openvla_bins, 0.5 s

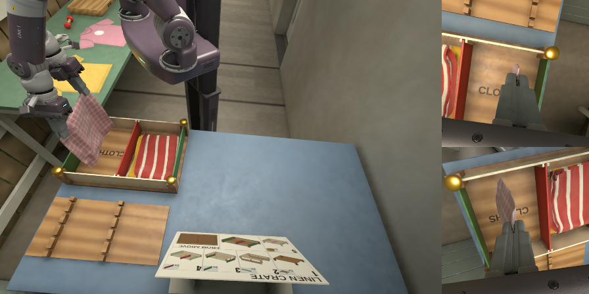R -515 -210 770, 16 60 78, 99 -5 -16, 2. L -523 -45 676, -8 78 62, -100 -9 -1, 2. Base. Camera 1644, 6 -55 -83

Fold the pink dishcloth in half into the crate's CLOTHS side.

110 129 131 129 125 130 1 109 128 131 128 128 128 0 128 128 128
